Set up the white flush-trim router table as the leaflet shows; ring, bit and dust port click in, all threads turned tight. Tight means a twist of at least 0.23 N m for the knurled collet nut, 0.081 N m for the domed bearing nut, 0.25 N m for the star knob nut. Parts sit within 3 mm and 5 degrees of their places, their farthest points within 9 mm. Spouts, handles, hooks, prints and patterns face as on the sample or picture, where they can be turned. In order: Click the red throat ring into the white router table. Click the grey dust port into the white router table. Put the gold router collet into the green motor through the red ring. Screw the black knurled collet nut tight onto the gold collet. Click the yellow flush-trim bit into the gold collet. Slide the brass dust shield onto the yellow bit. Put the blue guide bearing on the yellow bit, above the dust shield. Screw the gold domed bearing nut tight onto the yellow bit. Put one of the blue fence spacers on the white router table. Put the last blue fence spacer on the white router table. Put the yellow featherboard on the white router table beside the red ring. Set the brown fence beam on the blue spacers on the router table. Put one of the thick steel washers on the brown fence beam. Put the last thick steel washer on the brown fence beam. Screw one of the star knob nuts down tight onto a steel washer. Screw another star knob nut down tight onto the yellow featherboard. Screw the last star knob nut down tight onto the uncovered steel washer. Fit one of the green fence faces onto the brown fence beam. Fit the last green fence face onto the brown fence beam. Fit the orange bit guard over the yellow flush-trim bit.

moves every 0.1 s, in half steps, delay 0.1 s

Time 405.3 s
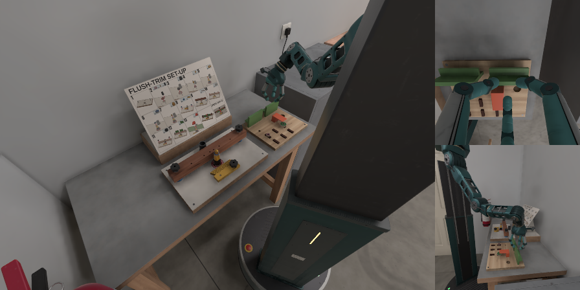C547 R566656483499600500599501515036t500474653i523513652m478513652e586592420

hold
hold
R498514499501500498500
R498528499
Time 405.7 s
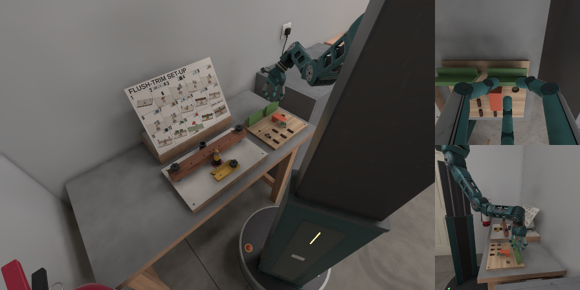C547 R566658483500600500599500515036t500474653i523513652m478513652e586591420

R497540497
R498542499
R500536500
R500526500
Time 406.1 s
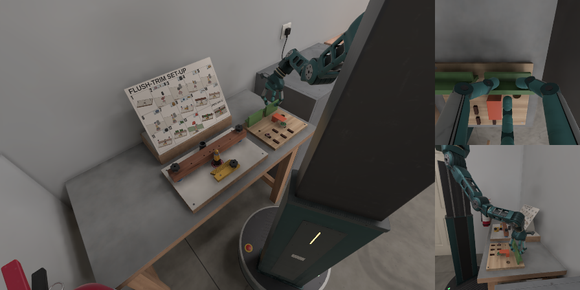C547 R566666483500600500599500515036t500474653i523513652m478513652e586590422

R500514500
hold
hold
Rt500503500i498499500m502499500
Rt500506500i496498500m504498500
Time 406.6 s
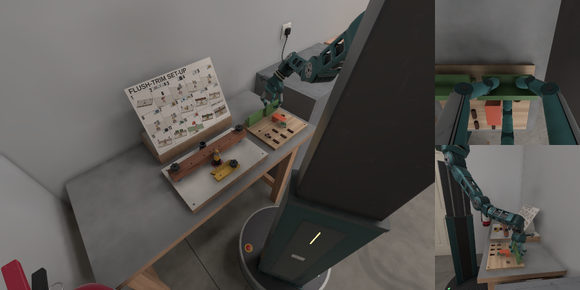C547 R565667483500600500599500515034t500475653i522513652m479512652e586589423

hold
Rt500506500i496498500m504498500
Rt500506500i496498500m504498500
Rt500506500i496498500m504498500
